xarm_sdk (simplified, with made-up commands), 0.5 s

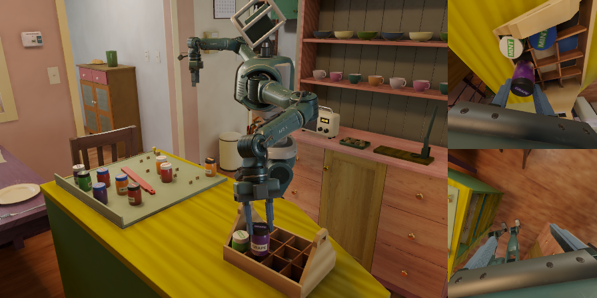R 399 -310 302, 0 0 -100, 0 -100 0, 110. L 43 835 126, -12 36 -93, -95 -32 0, 43. Base. Camera 54 1612 624, 9 -93 -34, -100 -10 -1
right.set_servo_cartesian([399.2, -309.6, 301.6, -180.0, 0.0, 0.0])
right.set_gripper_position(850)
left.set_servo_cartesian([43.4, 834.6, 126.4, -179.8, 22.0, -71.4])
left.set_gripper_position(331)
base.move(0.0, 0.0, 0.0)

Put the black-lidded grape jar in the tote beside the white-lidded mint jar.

right.set_servo_cartesian([399.1, -309.7, 301.3, -180.0, 0.0, 0.0])
left.set_servo_cartesian([48.5, 831.3, 100.3, -180.1, 22.6, -71.5])
left.set_gripper_position(249)
base.move(0.0, -0.1, 0.0)
